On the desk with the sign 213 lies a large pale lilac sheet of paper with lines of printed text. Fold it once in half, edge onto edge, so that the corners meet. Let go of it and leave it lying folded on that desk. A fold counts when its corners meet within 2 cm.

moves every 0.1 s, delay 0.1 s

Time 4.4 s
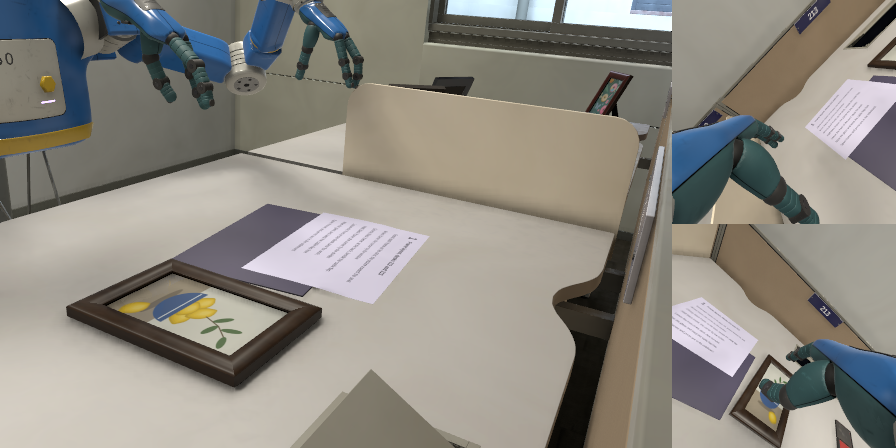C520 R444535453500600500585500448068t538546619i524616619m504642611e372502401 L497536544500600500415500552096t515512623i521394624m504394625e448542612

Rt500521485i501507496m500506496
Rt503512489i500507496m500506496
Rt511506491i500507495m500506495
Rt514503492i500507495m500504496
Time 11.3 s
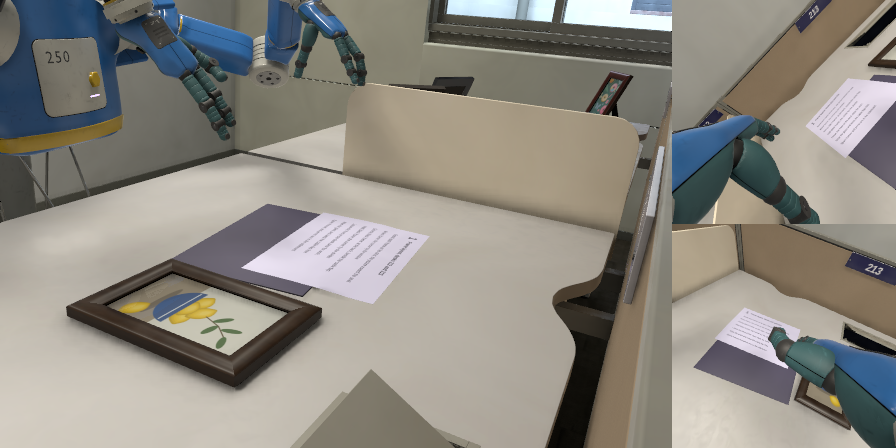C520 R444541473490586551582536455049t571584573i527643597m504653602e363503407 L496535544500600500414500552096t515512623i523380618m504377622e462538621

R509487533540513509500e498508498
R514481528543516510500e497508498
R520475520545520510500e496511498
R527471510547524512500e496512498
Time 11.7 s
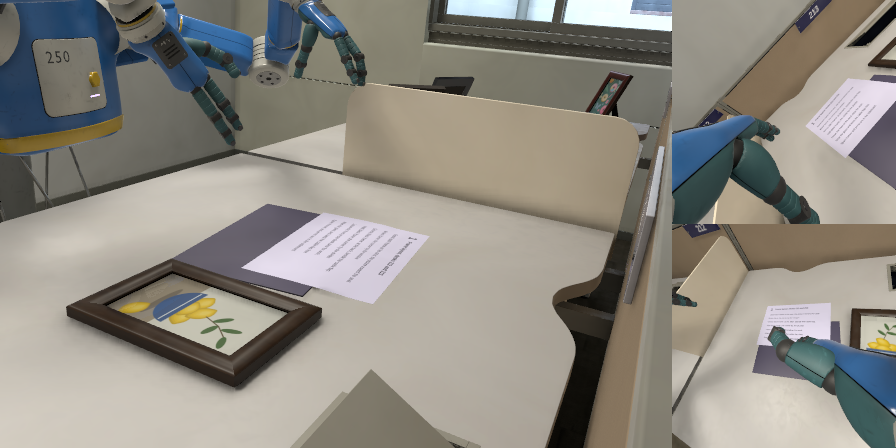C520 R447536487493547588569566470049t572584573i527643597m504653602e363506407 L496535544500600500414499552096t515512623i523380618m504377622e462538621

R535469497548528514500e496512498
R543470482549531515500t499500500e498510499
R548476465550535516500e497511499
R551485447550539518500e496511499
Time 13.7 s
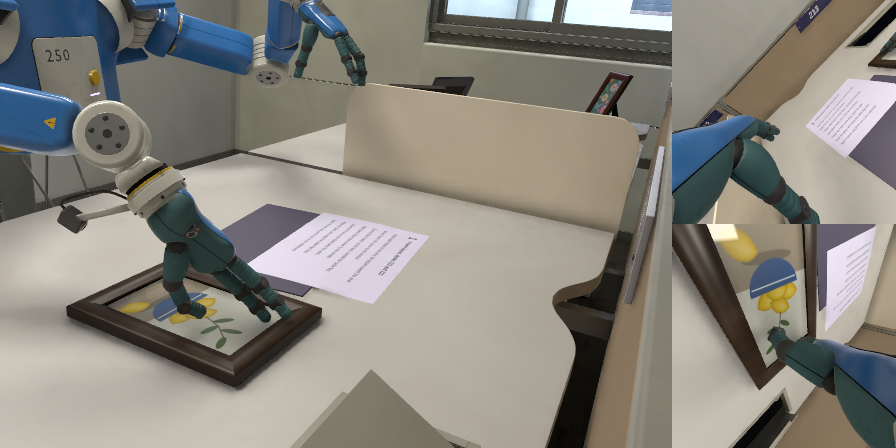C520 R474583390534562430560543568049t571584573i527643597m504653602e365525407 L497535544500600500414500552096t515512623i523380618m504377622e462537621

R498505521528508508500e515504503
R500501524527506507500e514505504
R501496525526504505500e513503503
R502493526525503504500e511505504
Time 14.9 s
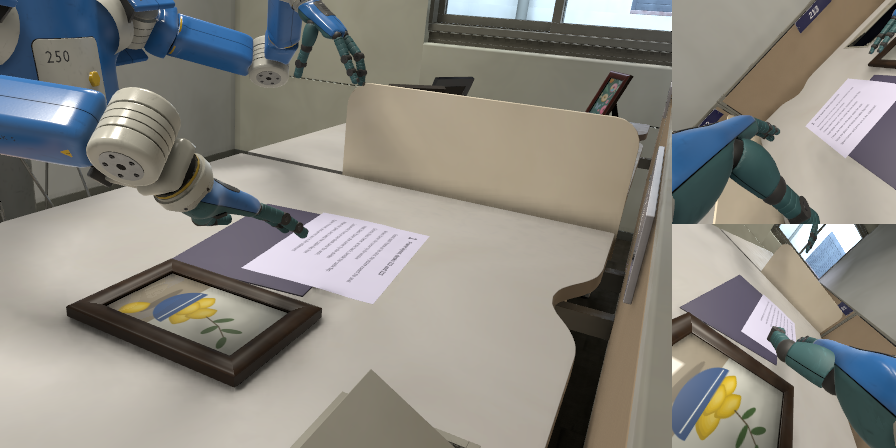C520 R475579416513599506565487575049t571584573i527643597m504653602e376528410 L496535544500600500414500552096t515512623i523380618m504377622e462538621

R501492507506500499500t501500500
R500493504504500499500
hold
hold
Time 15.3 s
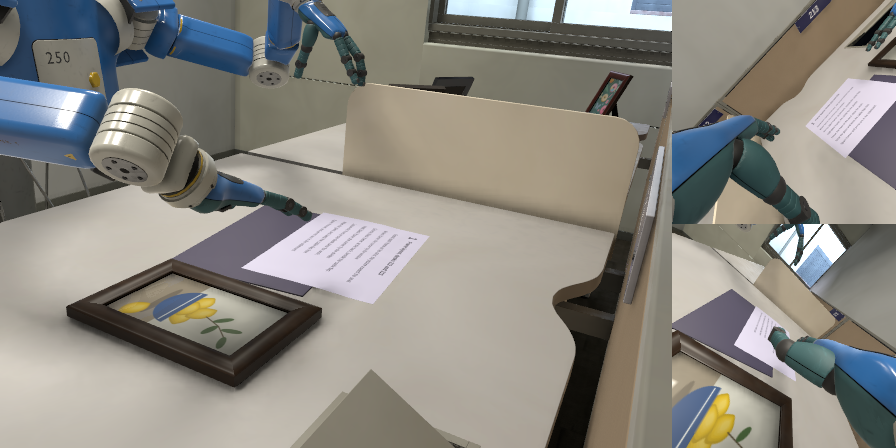C520 R476577419514598515565480573049t572584573i527643597m504653602e377529410 L496535544500600500414499552096t515512623i523380618m504377622e462538621

hold
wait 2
R500498502
Rt499500500
hold
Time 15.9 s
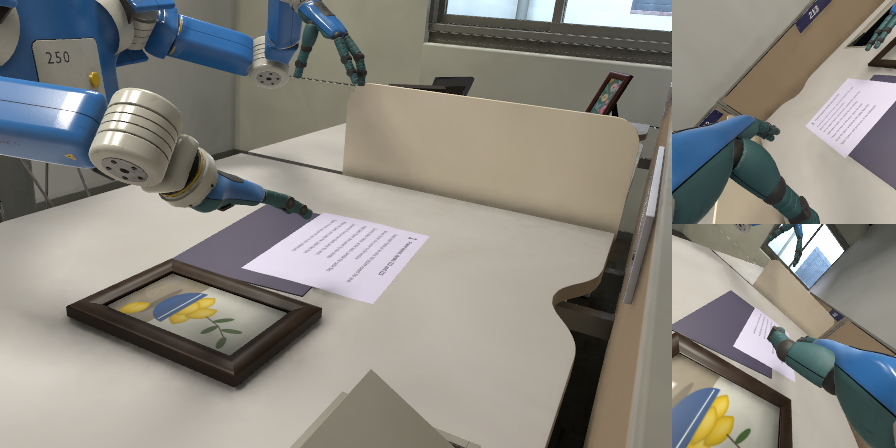C520 R476577419514598516565479573049t572584573i527643597m504653602e377529410 L496535544500600500414499552096t515512623i523380618m504377622e462538621

hold
Rt500499500
Rt499500500
R499499501t501500500 L499500496e501498499
R499503501 L500504482500499500500e505491494
R499507501 L501508467e510490481
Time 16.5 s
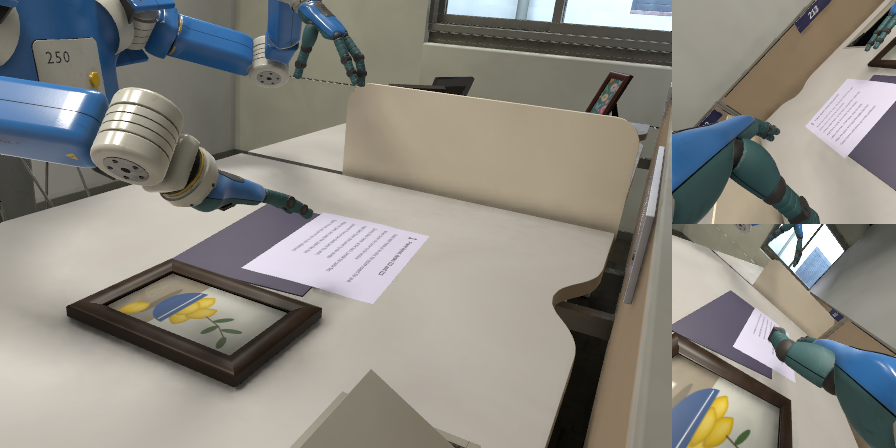C520 R476577419514598515565479573049t571584573i527643597m504653602e377529410 L496536543500600500414499552096t515512623i523380618m504377622e462538621

R499511500 L502513453500498501500
R499513500 L502517446500498501500
R500514500 L502519443500497500500
R500513501 L501521444500497500500
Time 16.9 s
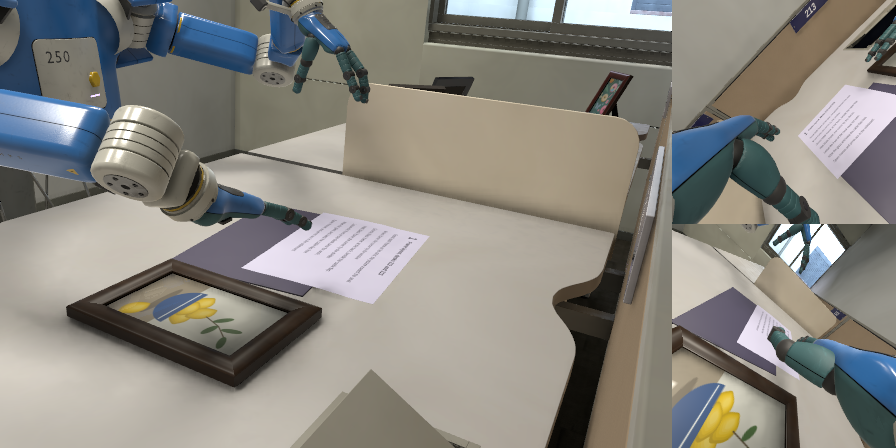C520 R476581419514598515565479573049t572584573i527643597m504653602e377531410 L498541525498600501413498549096t515512623i523380618m504377622e466536610

R499512501 L501522445
R498512501t499500500 L502523445500498500500
R499513501 L502524446500498500500
R500512501 L502526447500497500500
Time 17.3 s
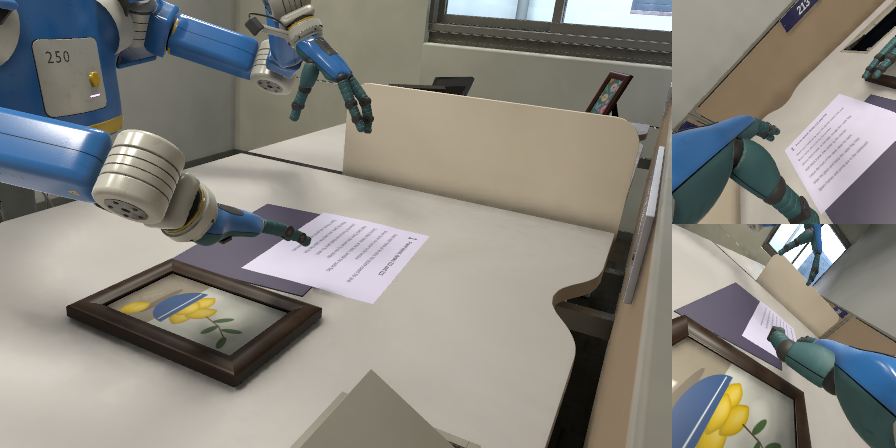C520 R476587419514598515565479573049t572584573i527643597m504653602e378534411 L498551503498600502411497546096t515512623i523380617m504377622e469538591

R500512502 L502528448
R499512501t499500500 L502529449499498500500
R499513502t501500500 L502531451499498500500
R499512501 L502534452499498500500
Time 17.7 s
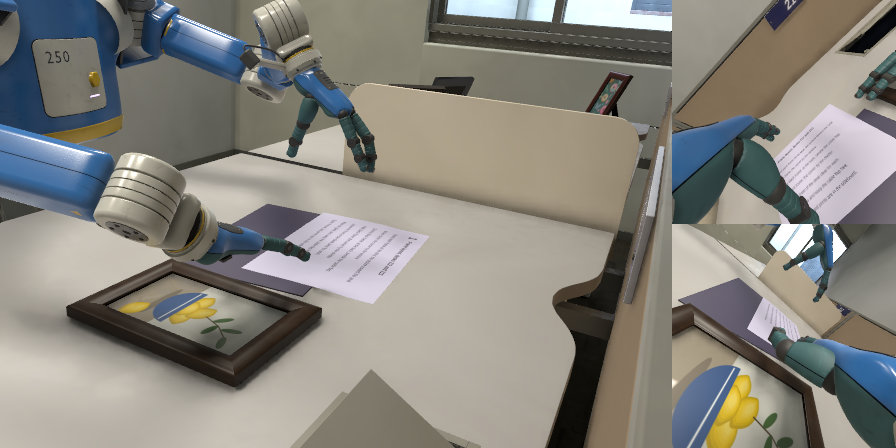C520 R476593419514598516565479573049t571584573i527643597m504653602e379536412 L499562483497600502410496544096t515512623i523380617m504377622e466539573

R499512502e505505503 L502537455499498500500
R499512501e505504503 L502540460499498500500
R500511502 L501541467
R500510502 L501540473499499500500
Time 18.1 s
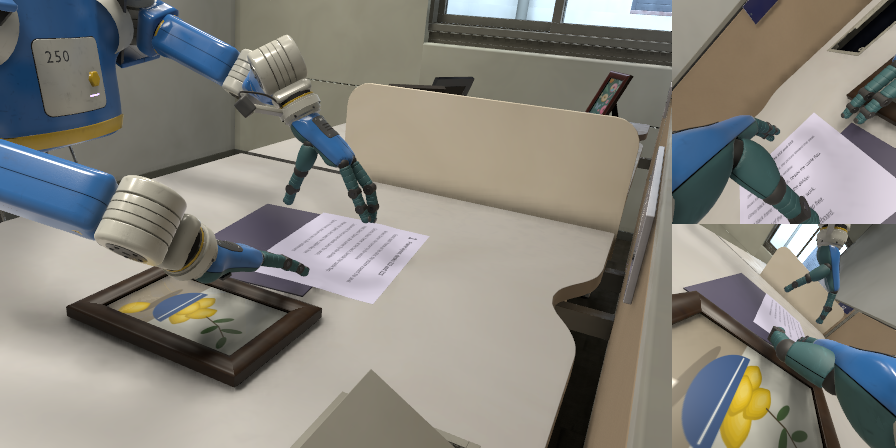C520 R476597419514598516565479573049t572584573i527643597m504653602e379539413 L500575467496600502409496541096t515512623i523380617m504377622e460541557

R499508501 L501534481
R499505501500500500500 L501525488499499500500
Rt499500500 L500513495
hold
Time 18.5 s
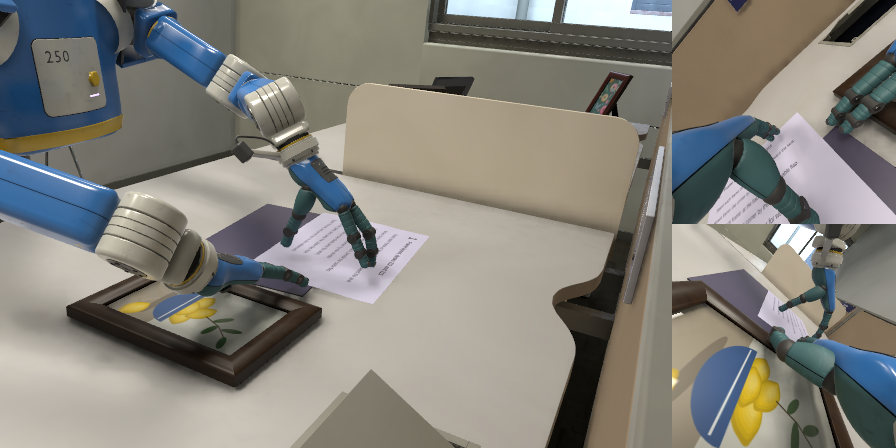C520 R476602419514598516565479573049t572584573i527643597m504653602e380541414 L501590457496600502408496540096t515512623i523380618m504377622e454543548

R499498501
Rt500499500
Rt499500500
Rt501500500
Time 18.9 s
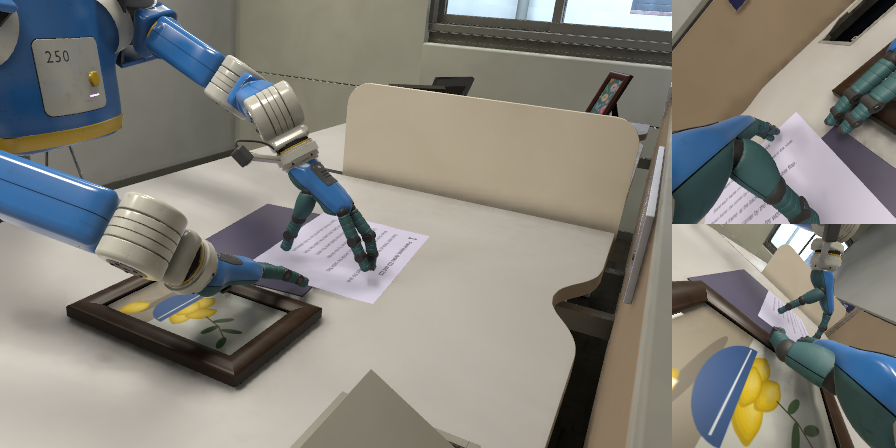C520 R476602419514598516565479573049t571584573i527643597m504653602e380541414 L501590457496600501408496540096t515512623i523380618m504377622e454543547

L500498502
L500498503
hold
hold
hold
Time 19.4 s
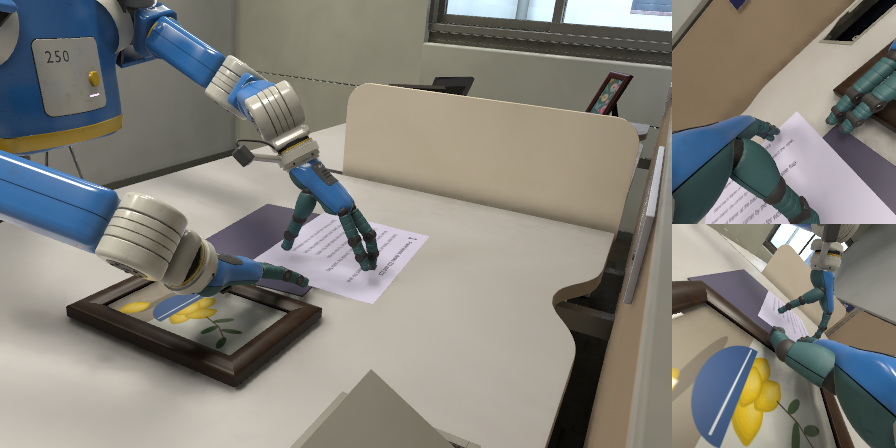C520 R476602419514598516565479573049t572584573i527643597m504653602e380541414 L501590458496600501408496540096t515512623i523380618m504377622e454544548

L499499501
Rt499500500 L499504500
L500509499
L500510500501500500500
Rt499500500 L500508501
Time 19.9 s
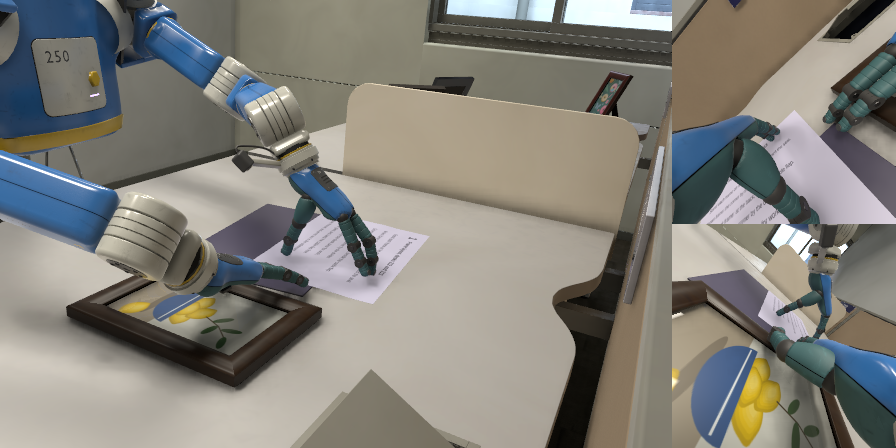C520 R476602419514598516565479573049t571584573i527643597m504653602e380541414 L501593457496600501408496540096t515512623i523380618m504377622e453544547

L499504501
Rt499500499 L499502501
Rt501500500
L499501502500500500500
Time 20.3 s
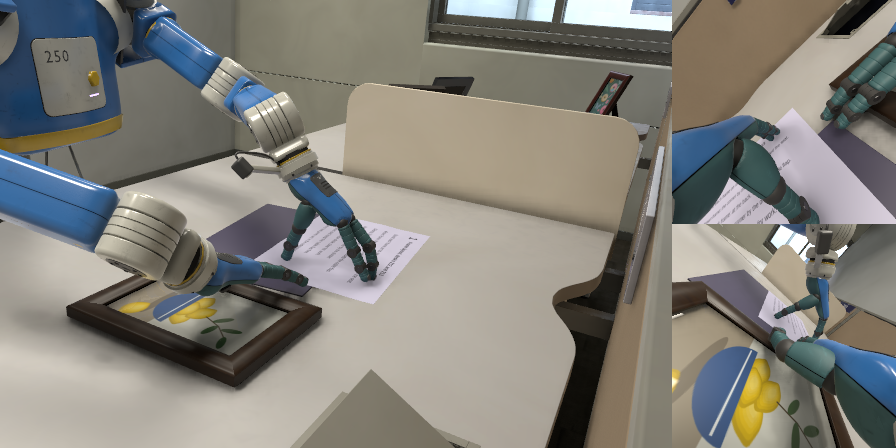C520 R476601419514598516565479573049t570584573i527643597m504653602e380541414 L501594457497600502408496540096t515512623i523380618m504376621e453545546

R500499501t501500500
Rt501500500
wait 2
Lt501494502i499510505m500513504
Rt499500500 Li499511506
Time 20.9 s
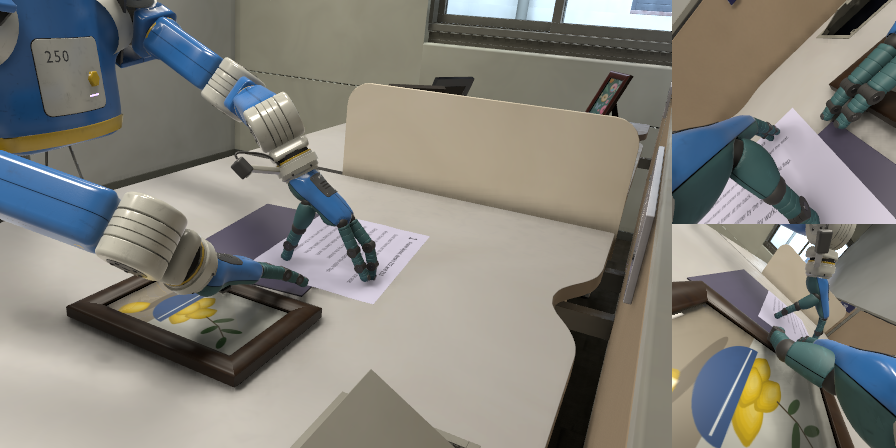C520 R476601419514598516565479573049t572584573i527643597m504653602e380541414 L501594457497600502408496540096t515512623i523380618m504376621e453545546

hold
Rt499500500 Lm500509502
Rt499500500
hold
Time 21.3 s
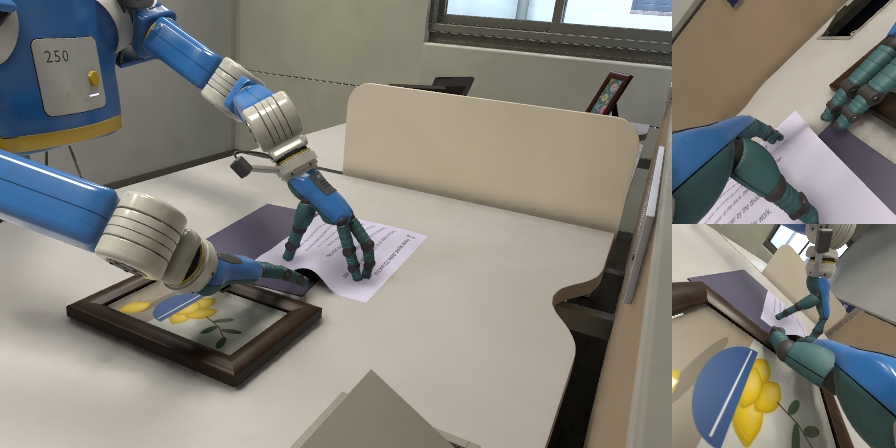C520 R476601419514598516565479573049t572584573i527643597m504653602e380541414 L501594457498600502408497540096t516509624i522392624m504385624e453545546

hold
Rt501500500 Lm500504501
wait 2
R503501505
R506503510
R508504515
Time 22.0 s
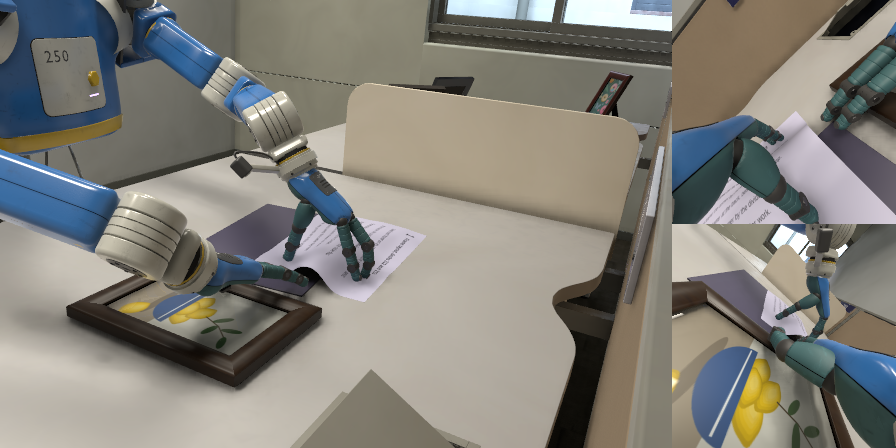C520 R477602420514598516565479573049t572584573i527643597m504653602e381541414 L501594457497600502408497540096t516509624i522393624m504386624e453545547

R507502516
R507501517
R506500516t499500500
R506499515
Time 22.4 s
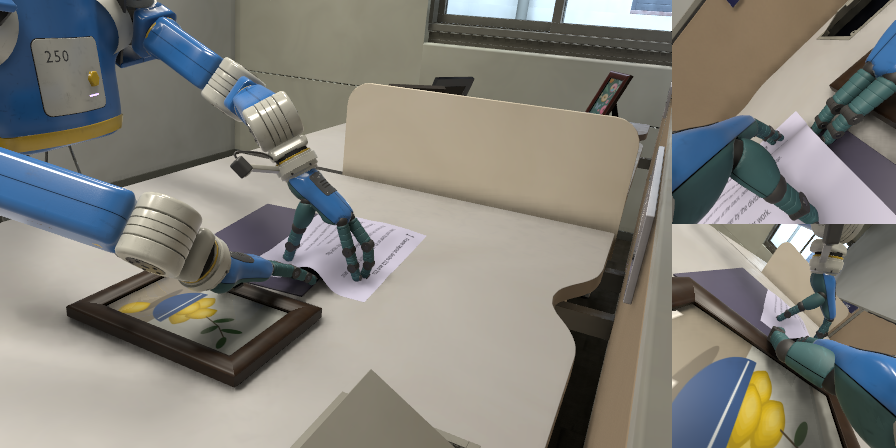C520 R479603425514598516565479573049t572584573i527643597m504653602e382542415 L501594457497600502408497540096t516509624i522393624m504386624e453545546

R505498513
R504499508t499500500
R502499504
R500499501t501500500
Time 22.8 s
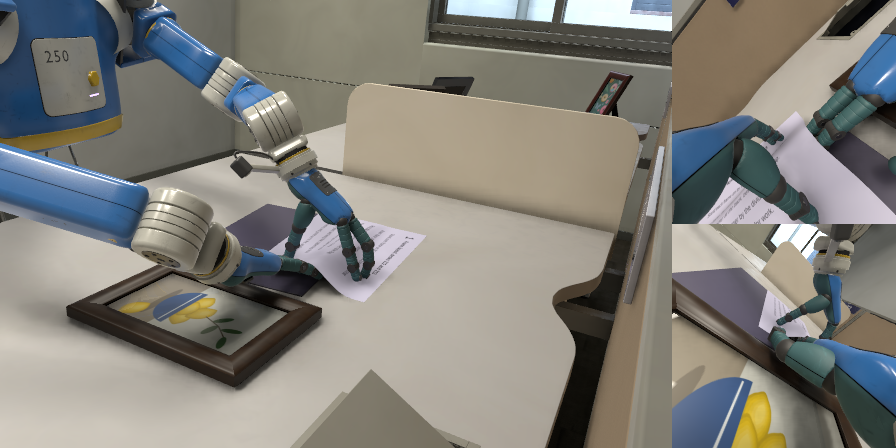C520 R481603430514598516565479573049t571584573i527643597m504653602e383543416 L501594457497600502408497540096t516509624i522393624m504386624e453545546

hold
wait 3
R501499501
hold
hold
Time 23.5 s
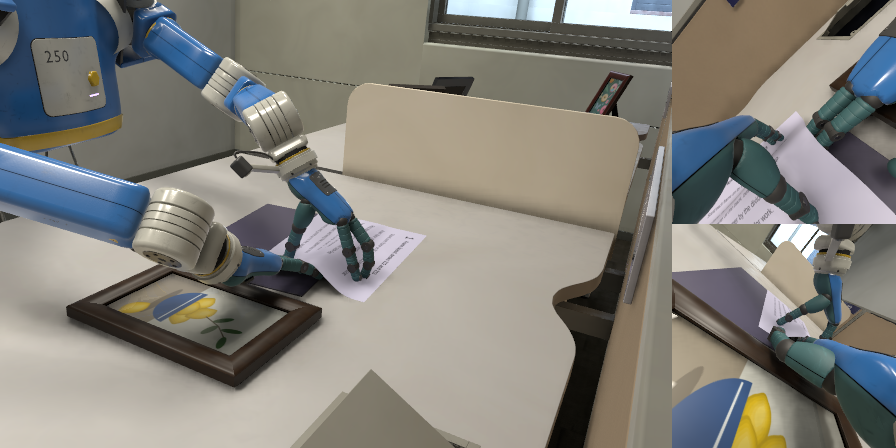C520 R482603430514598516565479573049t572584573i527643597m504653602e383543416 L501594457497600502408497540096t516508624i522393624m504386624e453545546

hold
Rt499500500 L501491504t499505498i499501500m500509502
L501480508499500501500m500510502
L500469519495504502500
L499467533492507504500t500501500m500501500
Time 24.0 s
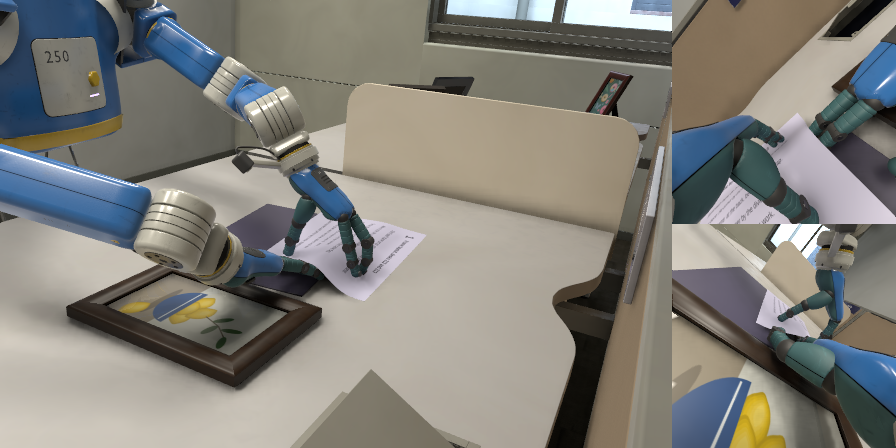C520 R482604430514598516565479573049t571584573i527643597m504653602e384543416 L501591458497600502408496540096t515511623i521397625m504394625e454544548

Rt501500500 L505474546490507505500m500498500
L513482552490503505500
L520491554490501505500
R499499500 L522496553490500505500e505513553
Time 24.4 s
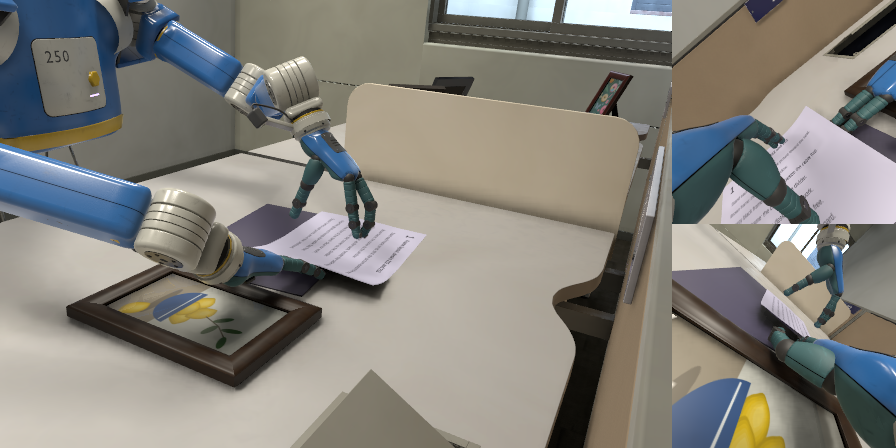C520 R482603430514598516565479573049t571584573i527643597m504653602e384543416 L503581472492599490412497547096t515513623i521398625m504394625e461549568

L523501553489500505500e501513553
L522505553489499505500
L521511552491500504500
L520516549495500503500
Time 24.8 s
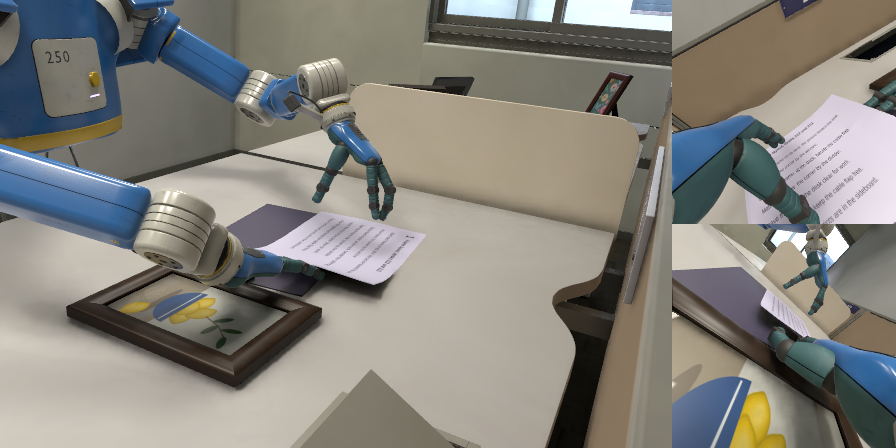C520 R482604430514598516565479573049t572584573i527643597m504653602e384543416 L512581492485596476412498547096t515512623i521398625m504394625e462555589

L516519540498500501500
Rt499500500 L512519530
L506512516
hold
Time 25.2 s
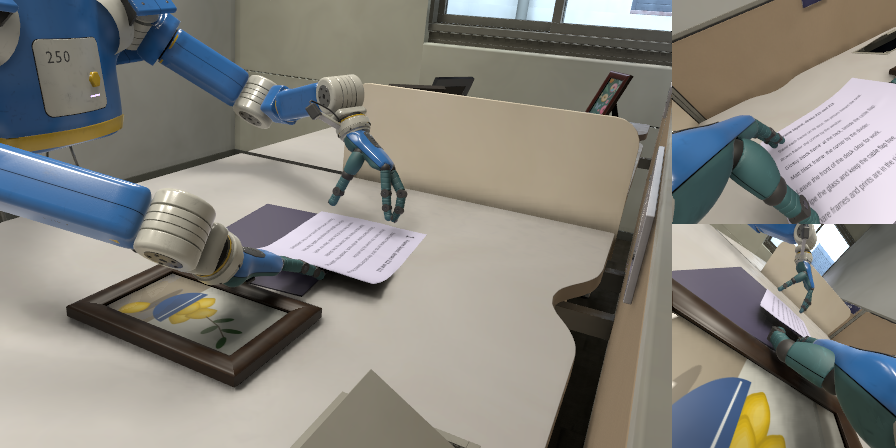C520 R482603430514598516565479573049t572584573i527643597m504653602e383543416 L518587506483594472412499547096t515512623i521398625m504394625e458559601

hold
Rt501500500 L499499501
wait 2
Li501490496m500490498
Li502492497m500486497
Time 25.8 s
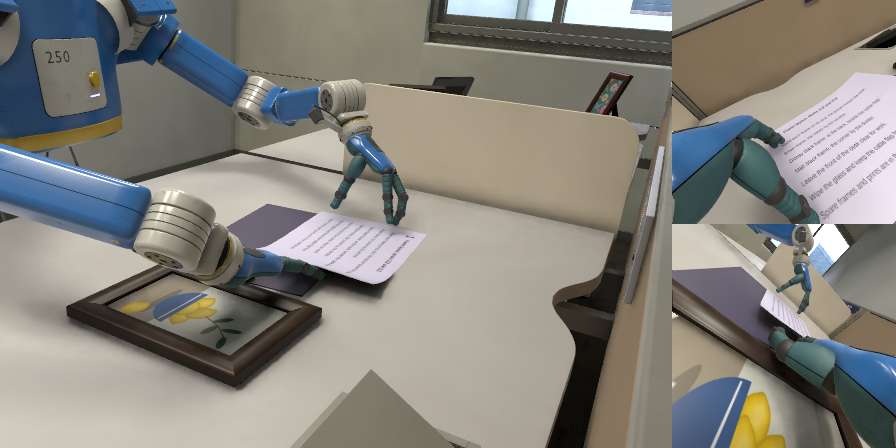C520 R482604430514598516565479573049t572584573i527643597m504653602e384543416 L519590509483594472412498547096t515512623i521398625m504394625e458559602

Li501492497m500488497
Li501492497m500492498
Li501491496
Rt499500500 Li501490495
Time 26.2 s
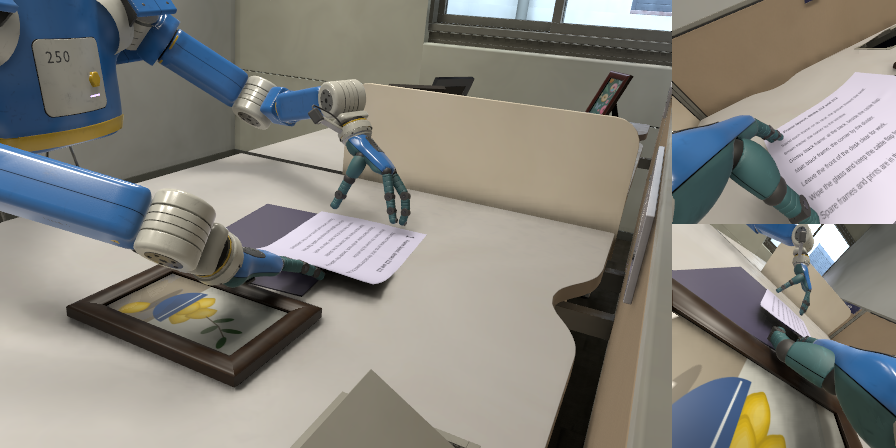C520 R482604430514598516565479573049t572584573i527643597m504653602e384543416 L519590509483595472412498547096t515512623i522390623m504379622e458559602

hold
hold
Rt499499500
Rt499500500
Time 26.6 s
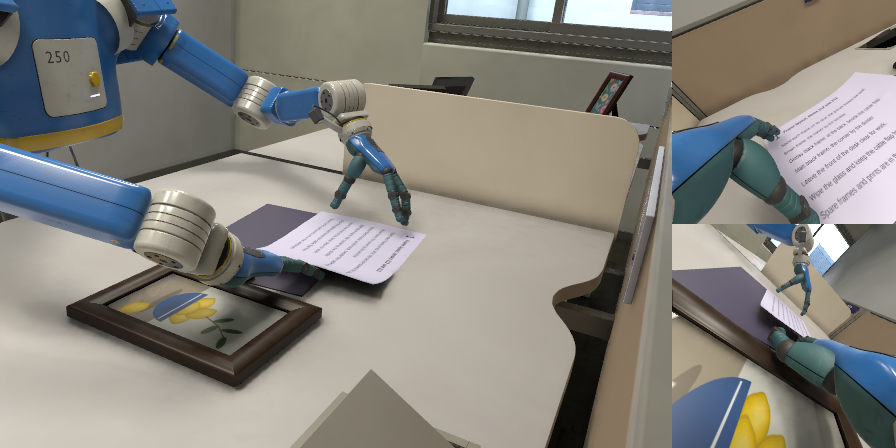C520 R482604430514598516565479573049t571584573i527643597m504653602e384543416 L519590509483595472412498547096t515512623i523380618m504377622e458559602

Rt501500500
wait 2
Rt501500500 L499500499
L499504495499500500500
L499507494
L499510496
Rt499500500 L499510499
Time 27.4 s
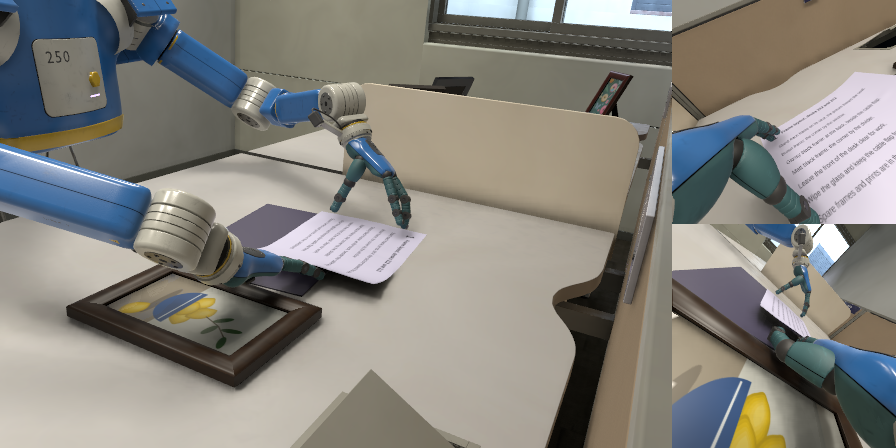C520 R482604430514598516565479573049t572584573i527643597m504653602e384543416 L519591508483594471412499547096t515512623i523380618m504377622e458560601

L499509501500500499500
L499506501
Rt499500500 L499505501
L499504501t498499500
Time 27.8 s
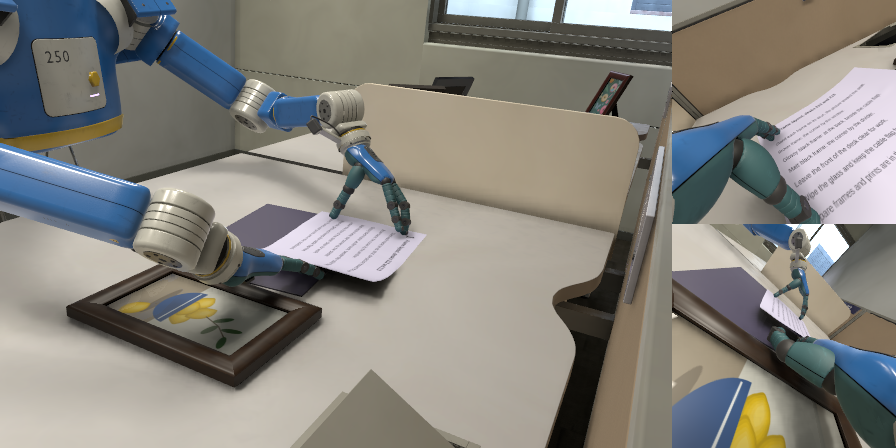C520 R482603430514598516565479573049t571584573i527643597m504653602e384543416 L519594507484594471412500547096t516513623i523380618m504376622e457561600

Lt497497501
Rt501500500 Lt497495501m499501501
Lt495496501
Lt494496500m498502501
Lt492496500
R500497501 Lt492497500m499503501
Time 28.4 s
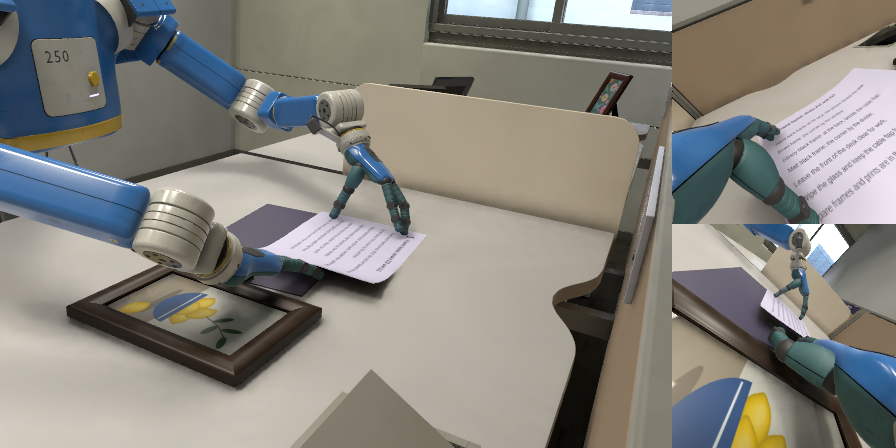C520 R482603430514598516565479573049t572584573i527643597m504653602e384543416 L519594507484594471412499547096t515512623i523380618m504376622e457561600

R500491504e501492497 L500504502t495498500m500504501
R501482506e498489496 L500503502t494499500m501504501
R502473510499500501500e499485495 L500503503500500500500t494499499m502504501
R503468513498500502500e501482495 Lt494500499m502504502
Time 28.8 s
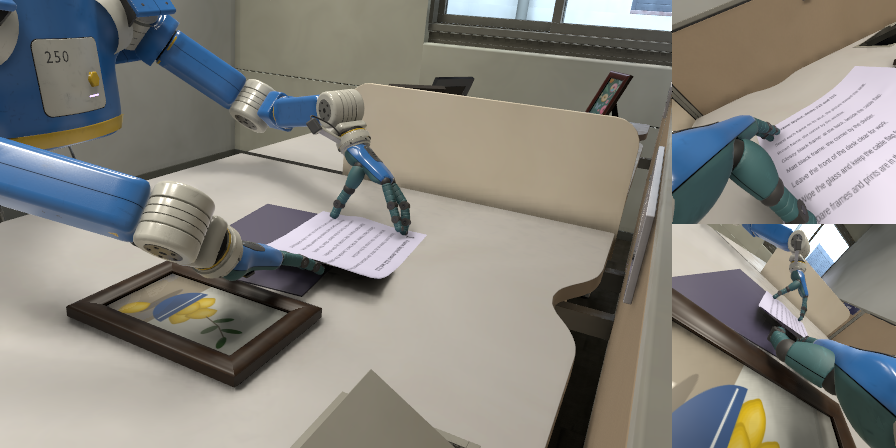C520 R482602430514598516565479573049t572584573i527643597m504653602e383541415 L519594507484594471412499547096t512513622i523380618m503377622e457561600

R505463517496500503500t499500500e505478496 Lt495499499m502502501
R507462521495500504500e510475498 L499503502t500496502m500500502
R510462527494500505500e516472501 L499502502t504496502m499499501
R512465531493500507500e523474506 Lt505497502m497497500
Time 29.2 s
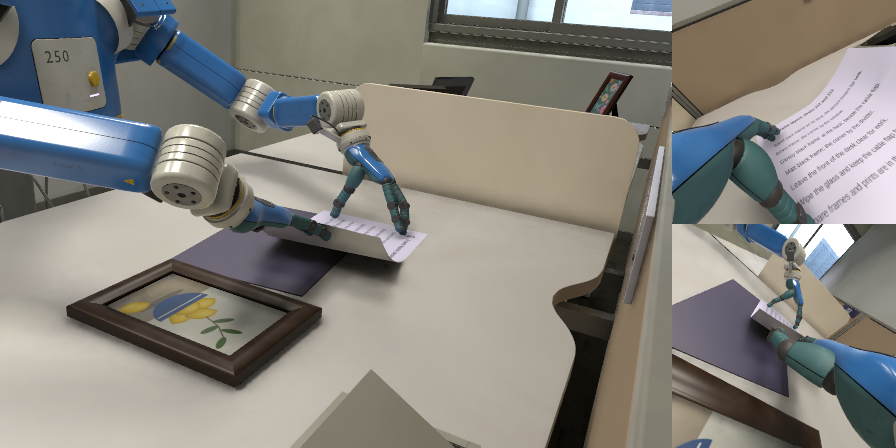C520 R483589435511599512565483574049t571584573i527643597m504653602e384532413 L519594507484594471412499547096t509514621i523380618m506378622e457561600

R515469535492500508500t501500500e529474511 L500503501t503495502m495497498
R516474537491500508500e531477515 Lt502499501m494497497
R516480539489500509500 Lt501500500m495498496
R516485538489500510500 Lm499499497
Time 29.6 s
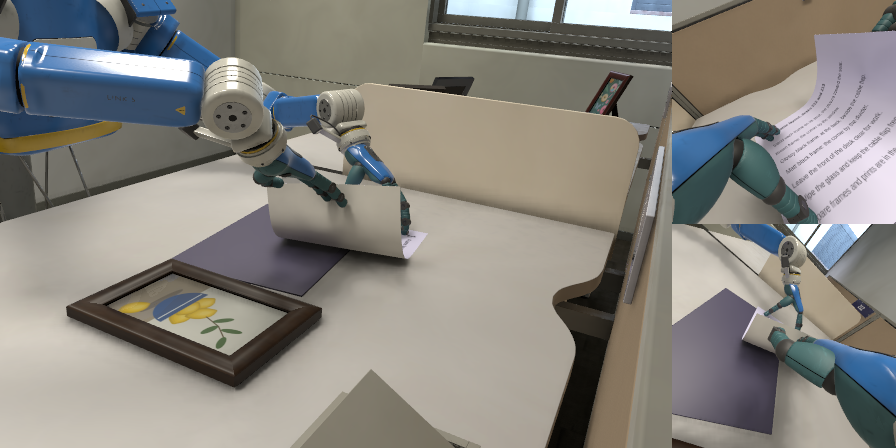C520 R488577447502600502566497575049t571584573i527643597m504653602e394522417 L519594507484594471412499547096t513512623i523380618m503375622e457561600

R516493537488500510500 L499502501m503502500
R515500533488500510500 Lt498498501m504502502
R513508529488499510500 Lt497495502
R511513524489500510500 Lt496495501m501501502
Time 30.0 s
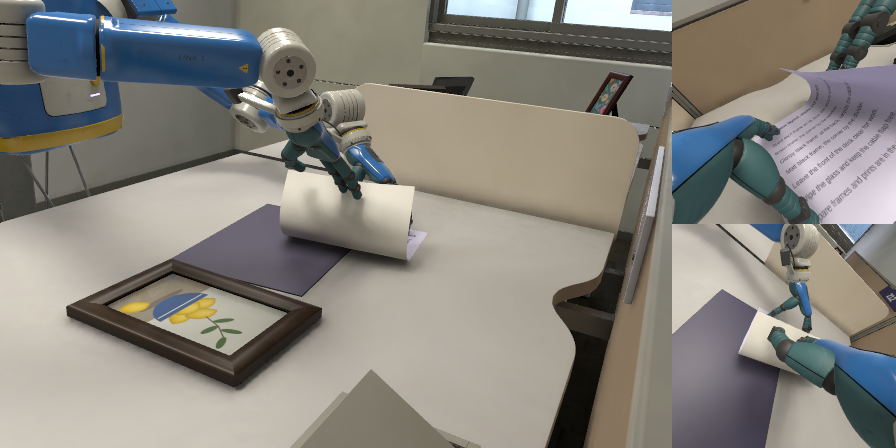C520 R494573462487598485565520573049t572584573i527643597m504653602e408516427 L519594507483594471412499547096t515513623i523380618m503375620e457561600

R508519519490500509500 Lt495498500m501501502
R506522513492500507500t499500500 Lm501502502
R504523509495500504500 Lt493499499m501503502
R502522506498500501500e508507512 Lt499500500m501504502
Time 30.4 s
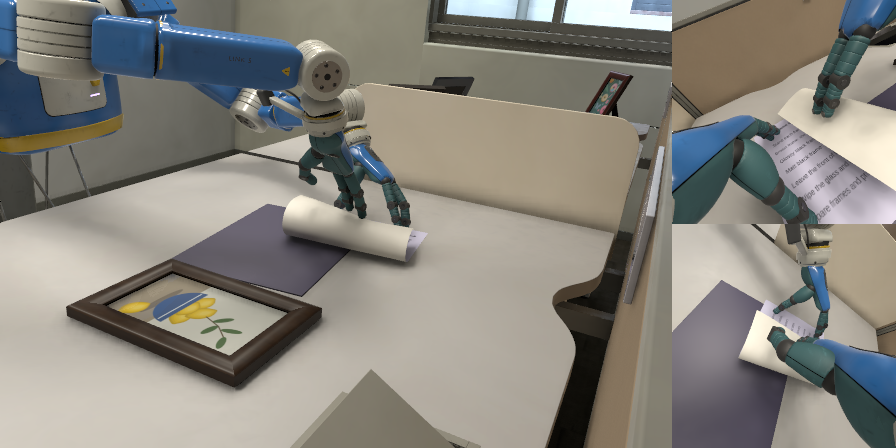C520 R497578469476593473562536570049t572584573i527643597m504653602e419517440 L519594507483594471412499547096t513512623i523380618m504376622e457561600

R501519504501500499500e501507504 Lt498497501m500504501
R501513504503500497500t501500500e500508500 Lt501497501m499504500
R500507503 Lt502499501m498503500
Lt500498501m497501499
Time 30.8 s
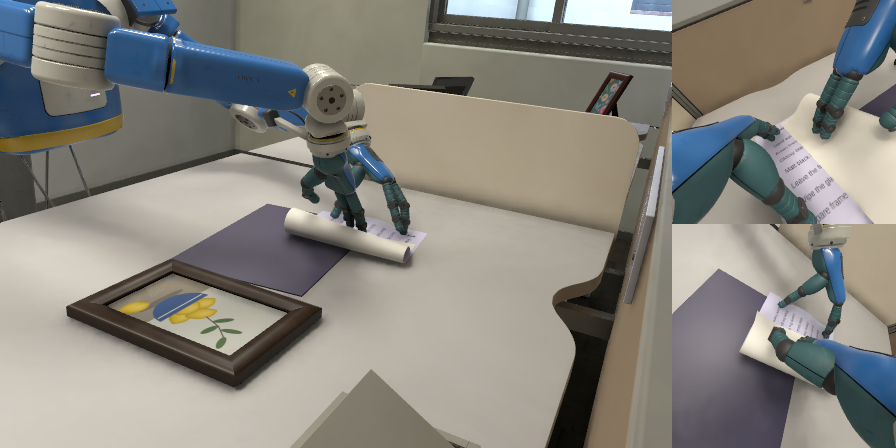C520 R498587471475593472562537569049t571584573i527643597m504653602e420520442 L519594507484594471412499547096t512512623i523380618m505378622e457561600

R499500500 Lt501500500m496498499
Lm496496499
Lt500499500m498496500
Lt501499501m500498501
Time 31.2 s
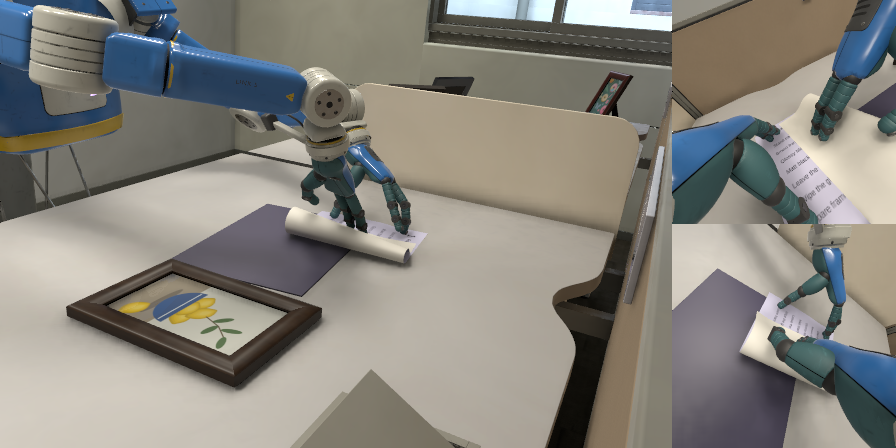C520 R498588472476593473562536570049t572584573i527643597m504653602e420520442 L519594507484594471412499547096t514512623i523380618m503377621e457561600

Lt501499501m503500502
R499500499t499500500 Lm505502502
Lt501500500m506505502
Lm504504500
